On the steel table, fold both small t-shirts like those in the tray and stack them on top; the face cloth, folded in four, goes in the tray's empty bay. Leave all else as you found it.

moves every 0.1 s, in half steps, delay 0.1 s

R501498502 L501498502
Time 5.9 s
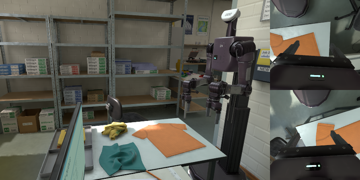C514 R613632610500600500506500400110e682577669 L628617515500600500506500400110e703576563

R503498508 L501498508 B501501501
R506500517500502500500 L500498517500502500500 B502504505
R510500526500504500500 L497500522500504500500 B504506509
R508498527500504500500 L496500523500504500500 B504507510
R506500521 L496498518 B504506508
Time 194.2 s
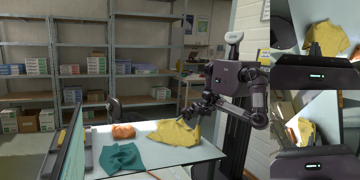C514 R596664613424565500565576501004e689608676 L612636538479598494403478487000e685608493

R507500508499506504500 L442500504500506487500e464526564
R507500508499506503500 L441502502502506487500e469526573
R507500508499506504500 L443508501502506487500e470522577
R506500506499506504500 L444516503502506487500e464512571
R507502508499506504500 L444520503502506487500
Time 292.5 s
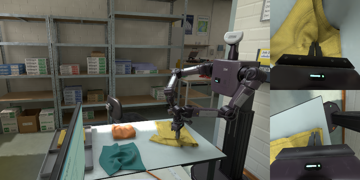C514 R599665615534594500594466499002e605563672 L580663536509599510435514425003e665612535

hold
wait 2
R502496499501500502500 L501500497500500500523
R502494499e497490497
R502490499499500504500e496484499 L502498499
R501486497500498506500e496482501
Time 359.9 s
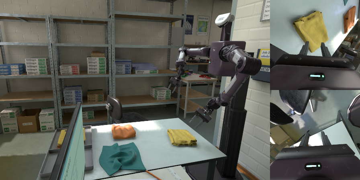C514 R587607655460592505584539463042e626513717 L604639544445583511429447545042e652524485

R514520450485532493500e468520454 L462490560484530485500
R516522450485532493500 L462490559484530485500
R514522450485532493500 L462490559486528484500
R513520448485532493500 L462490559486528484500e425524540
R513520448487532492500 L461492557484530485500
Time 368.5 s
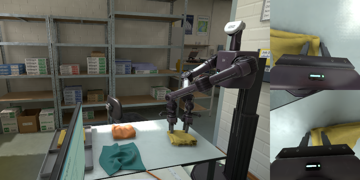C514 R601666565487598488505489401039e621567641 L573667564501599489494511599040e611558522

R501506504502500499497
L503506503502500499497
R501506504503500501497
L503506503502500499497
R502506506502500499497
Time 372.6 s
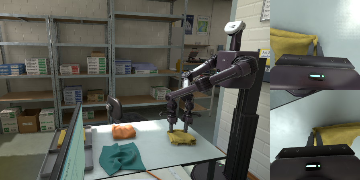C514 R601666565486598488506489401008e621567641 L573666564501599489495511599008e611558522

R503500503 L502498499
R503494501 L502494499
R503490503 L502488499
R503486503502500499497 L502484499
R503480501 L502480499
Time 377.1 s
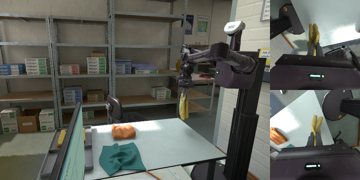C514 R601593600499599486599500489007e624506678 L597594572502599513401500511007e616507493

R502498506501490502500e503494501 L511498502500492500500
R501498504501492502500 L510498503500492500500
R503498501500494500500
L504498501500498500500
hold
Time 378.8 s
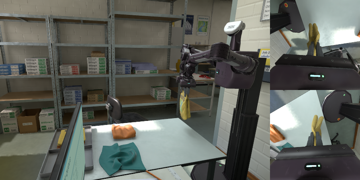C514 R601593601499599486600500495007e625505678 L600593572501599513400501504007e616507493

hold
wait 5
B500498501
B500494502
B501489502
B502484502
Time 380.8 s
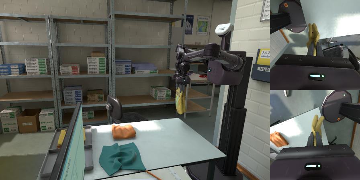C514 R598593632500599486600500500007e618505710 L598593603500599514400501499007e618507525

B505445510
B505442511
B505440511
B506438512
B506436512
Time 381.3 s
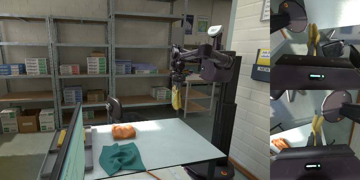C514 R594593659501599486600500504007e611505738 L596593630500599514400500495007e619507553

R501498502500498500500 B506435512
B505434512
B505434512
B506433513
B506433513
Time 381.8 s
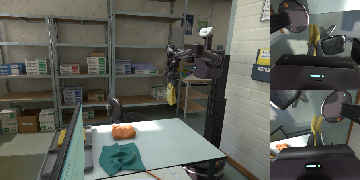C514 R588593694502599486599500510007e600505777 L591593665499599513400501490007e618507593

B506433512
R503500501 B506434512
B506434512
B506435512
B505437512
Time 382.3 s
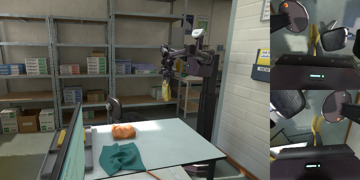C514 R581593723502599486599500514007e591505803 L585593694499599513401501486007e616507620

B505439512
B505441511
B505443511
B505445510
B505448510
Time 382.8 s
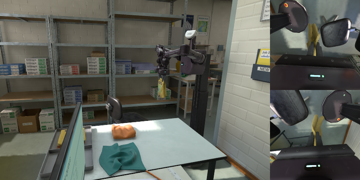C514 R573593751503599486598500519007e579505832 L579593723498599513402500481007e612507650

B504451509
B503455508
B503458508
B503461507
B503465507
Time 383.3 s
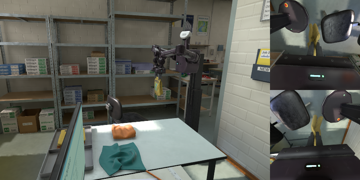C514 R565593776503599486597500523007e567505858 L572593748498599513403500478007e608507677

B503469506
B503473505
B502478504
B501482503
B501486503
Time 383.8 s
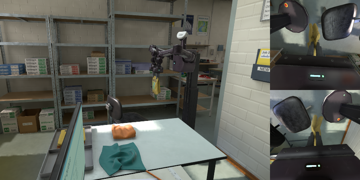C514 R561593787504599486597500524007e562505868 L568593760497599513403501476007e606507688

B501491502
B500495501
hold
B501497503
B502493505
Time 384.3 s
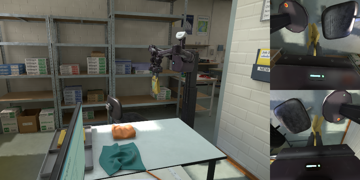C514 R559593791504599486597500525007e561505872 L567593763497599513403501475007e605507692

B502488508
B503484511
B504480514
B505476516
B505473519
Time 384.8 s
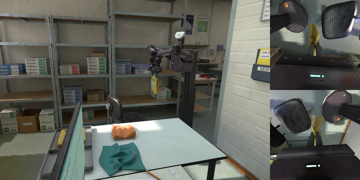C514 R557593794504599487596500528007e555505874 L565593766497599513404501472007e606507697

B506469522
B507466524
B508463527
B509460529
B509456531
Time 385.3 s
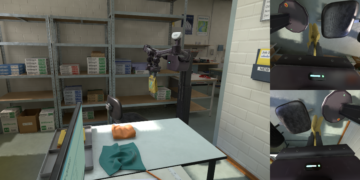C514 R550593801505599487593500537007e541505881 L560593774495599513407500463007e607507708

B510453533
B511450535
B511448537
B512446539
B513444540
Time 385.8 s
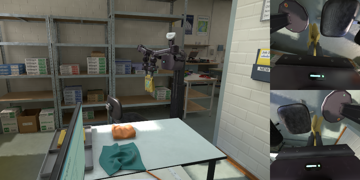C514 R538593810507599488587500549007e518505889 L552593785494599512413500452007e607507726

B513441541
B513439543
B514438544
B515437545
B515435546
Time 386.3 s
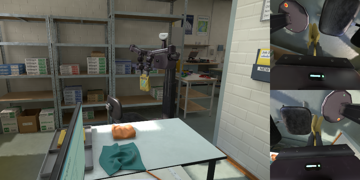C514 R519593821509599489577500564007e483505894 L538593799492599511423500437007e602507753

B515434547
B515434548
B515433548
B515433547
B515433547
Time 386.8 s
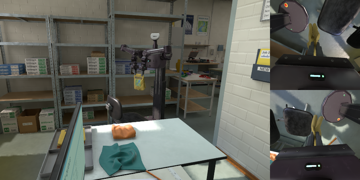C514 R499593827511599491564500577007e450505893 L521593809490599509436500423007e593507776

B515434547
B516434547
B515434547
B515435546
B514436546
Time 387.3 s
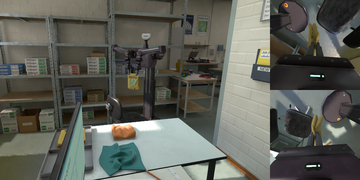C514 R478593830512599493549500587007e417505886 L503593816489599507451501413007e579507797

B514438544
B514440543
B513441542
B512443541
B512446539
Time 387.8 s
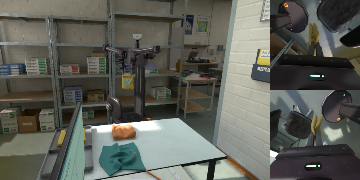C514 R460593830513599495535500594007e395505877 L487593820488599505465500407007e567507810

B512448537
B511450535
B510453533
B509457531
B508459529
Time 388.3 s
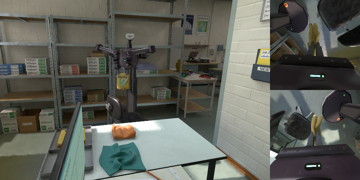C514 R442593827514599497521500598007e369505862 L471593821487599503479501402007e551507825

B508462526
B507466524
B506470522
B506473519
B505476516
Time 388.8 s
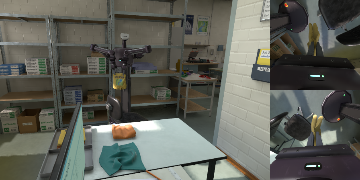C514 R433593824514599499512500599007e358505854 L461593820487599502488501401007e542507831

B504480514
B503484511
B502489508
B501493506
B501496503
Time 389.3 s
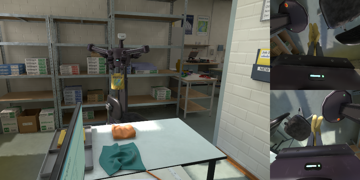C514 R427593822514599499507500600007e351505848 L456593820487599501493501400007e535507834

hold
hold
hold
hold
hold
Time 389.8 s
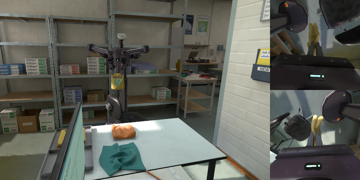C514 R427593821514599499506500600007e351505847 L456593820487599501493501400007e535507834

hold
hold
B502496501
B506489503
B510481505
B514473506
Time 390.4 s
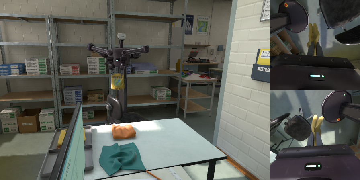C514 R426593820513599499506500600007e347505844 L454593819486599501494500400007e531507833

B517466507
B520461509
B523456510
B526451511
B528447513
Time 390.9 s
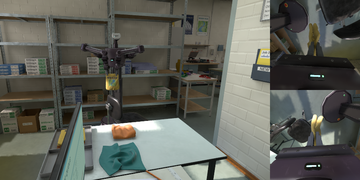C514 R408593811514599500503500600007e331505834 L437593810487599501497501400007e516507827

B530444514
B531441514
B531440514
B532439514
B532439514
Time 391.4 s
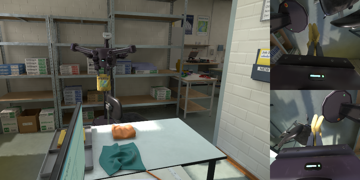C514 R379593792514599501497500600007e298505808 L408593793487599500503501400007e482507813

B531441514
B530443513
B529446512
B526450512
B523455511
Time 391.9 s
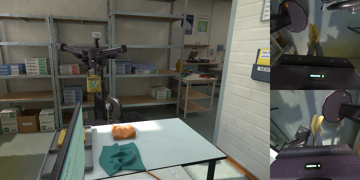C514 R352593773514599501492500600007e271505786 L381593776487599500508501400007e456507800

B521461509
B518466508
B514472507
B510480505
B507487503
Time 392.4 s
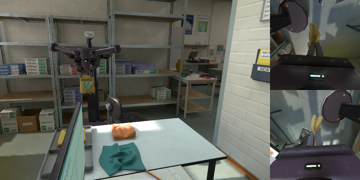C514 R337593761514599502489500599007e257505773 L366593765487599499511501401007e442507793

B503494501
B503498501
B506497502
B511494503
B516491504
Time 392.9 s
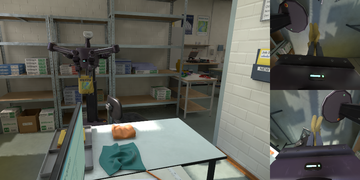C514 R336593759514599501488500599007e256505769 L365593763486599498512500401007e439507790

B522489505
B527486506
B531484508
B534483509
B538481509
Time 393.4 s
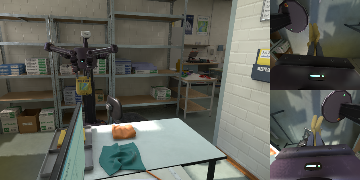C514 R333593745514599502486500599007e253505755 L361593749487599499514501401007e436507780

B541479510
B543478511
B546477512
B548476512
B548475512
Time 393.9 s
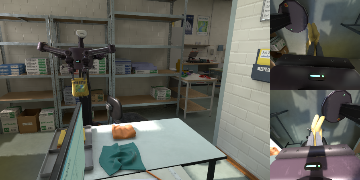C514 R328593718514599503481500598007e248505721 L357593723487599498518500402007e430507754

B549475512
B549475512
B549475512
B548475512
B546477512
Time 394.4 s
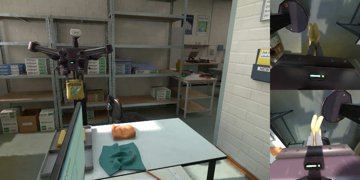C514 R325593688513599503477500597007e244505688 L353593695487599497523500403007e424507730

B544478511
B541479510
B538480510
B535482509
B531484508
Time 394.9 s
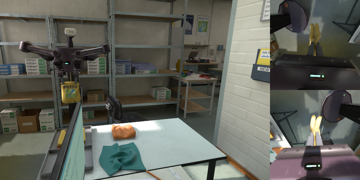C514 R323593665513599504473500596007e242505665 L351593673487599497527501404007e421507713

B526486506
B522489505
B517492504
B512494503
B507496502
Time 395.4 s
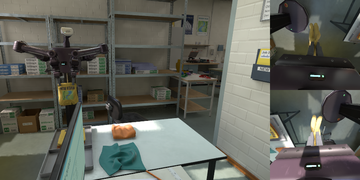C514 R322593650513599504471500596007e242505647 L350593658487599497529501404007e419507700

hold
B504501500
B509502500
B515503499
B521503498
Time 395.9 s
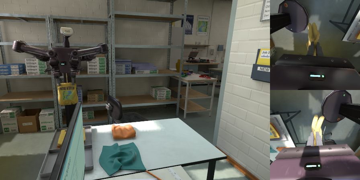C514 R323593648513599504471500596007e243505644 L350593657487599496529500404007e420507697

B527504498
B531505498
B535506498
B539507498
B542508497
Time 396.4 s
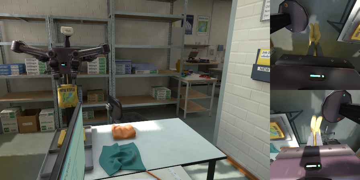C514 R329593633513599504471500596007e249505631 L357593641487599497529501404007e426507682

B544508497
B546508497
B548508497
B548509497
B548509497
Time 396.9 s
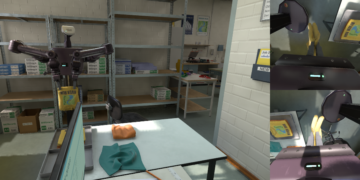C514 R340593610513599504472500596007e259505609 L367593618487599497527501404007e437507658

B547508497
B546508497
B543508497
B540507497
B537506498
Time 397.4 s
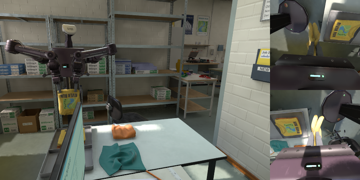C514 R351593584513599504474500596007e271505582 L379593592487599497526501403007e450507629

B533505498
B529505498
B523504499
B518503499
B513502499
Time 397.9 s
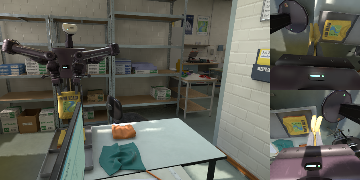C514 R357593569513599504474500597007e276505569 L385594577487599497526501403007e456507615

B507502499
hold
hold
hold
hold
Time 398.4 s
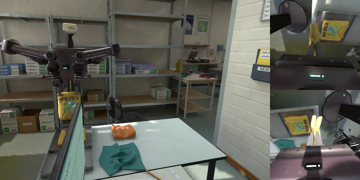C514 R358593567513599504474500597007e277505567 L386593575487599497525500403007e457507613

hold
hold
hold
hold
hold
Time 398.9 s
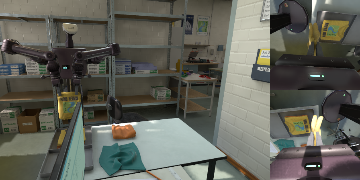C514 R358593567513599504474500597007e277505567 L386593574487599497525501403007e456507613

hold
hold
hold
hold
hold
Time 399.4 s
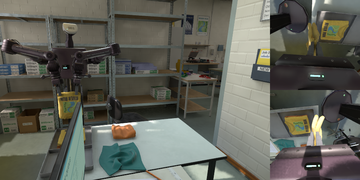C514 R358593567513599504474500597007e277505567 L386593574487599497525501403007e456507613

hold
hold
hold
hold
hold
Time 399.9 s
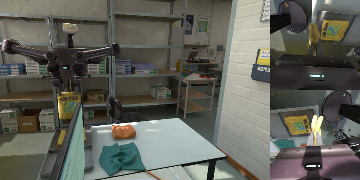C514 R358593567513599504474500597007e277505567 L386593574487599497525501403007e456507613

hold
hold
hold
hold
R501498497 L501498497
